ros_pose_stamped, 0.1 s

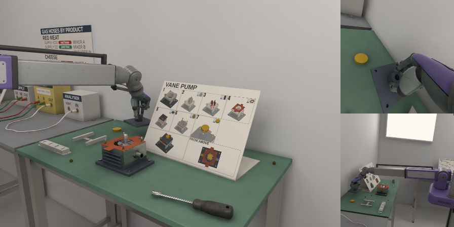R 924 100 912, -1 0 -100, 83 56 0, 27, tips 16 27 122, 23 68 123, 6 69 123, -7 29 64, -17 31 56. Base. Camera 193 -888 1235, 67 70 -25, 72 -69 -1
pose: {position: {x: 0.9242, y: 0.1002, z: 0.9122}, orientation: {x: -0.470, y: -0.883, z: 0.000, w: 0.003}}
gripper: {position: 0.0266}
thumb: {thumb_x: 0.0159, thumb_y: 0.0267, thumb_z: 0.1219}
index: {index_x: 0.0233, index_y: 0.0681, index_z: 0.1229}
middle: {middle_x: 0.0056, middle_y: 0.0685, middle_z: 0.1227}
ring: {ring_x: -0.0074, ring_y: 0.0289, ring_z: 0.0641}
little: {little_x: -0.0166, little_y: 0.0309, little_z: 0.0565}
base: {forward: 0.0000, left: 0.0000, turn_left: 0.000}

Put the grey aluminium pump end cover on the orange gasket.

pose: {position: {x: 0.9238, y: 0.0997, z: 0.9679}, orientation: {x: -0.527, y: -0.850, z: -0.002, w: -0.002}}
gripper: {position: 0.0116}
thumb: {thumb_x: 0.0179, thumb_y: 0.0483, thumb_z: 0.1139}
index: {index_x: 0.0217, index_y: 0.0560, index_z: 0.1201}
middle: {middle_x: 0.0056, middle_y: 0.0576, middle_z: 0.1187}
ring: {ring_x: -0.0077, ring_y: 0.0292, ring_z: 0.0626}
little: {little_x: -0.0166, little_y: 0.0311, little_z: 0.0577}
